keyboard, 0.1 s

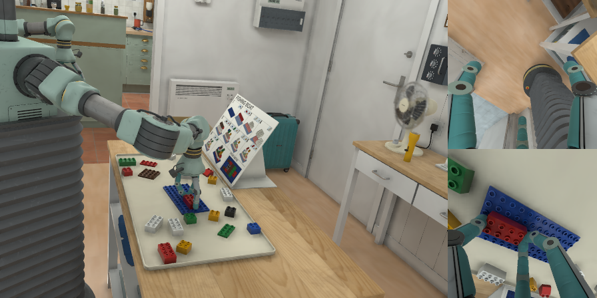R -48 618 1178, -1 100 6, -45 -6 89, 39, tips 0 -69 145, 5 4 146, -5 4 146. L -669 419 1757, 0 100 0, 100 0 7, 142, tips 0 82 147, 71 -41 147, -71 -41 147. Base. Camera 648, 4 35 94, 99 -12 0

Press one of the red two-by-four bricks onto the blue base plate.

R> d1 r7 k1 l1 x20 thumb 0 -15 3 index 31 18 20 middle -30 18 20
